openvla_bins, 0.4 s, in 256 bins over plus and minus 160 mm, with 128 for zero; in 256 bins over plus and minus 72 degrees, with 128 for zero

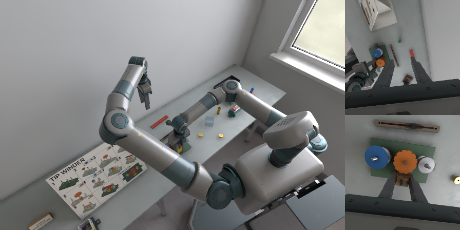R 39 210 1145, 1 64 77, 78 -48 40, 37. L -154 -62 1024, 1 64 77, -54 -64 54, 50. Base. Camera 1077, -1 -63 -77

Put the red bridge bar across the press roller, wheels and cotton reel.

127 122 120 128 128 128 96 131 129 137 128 128 127 100 128 128 128
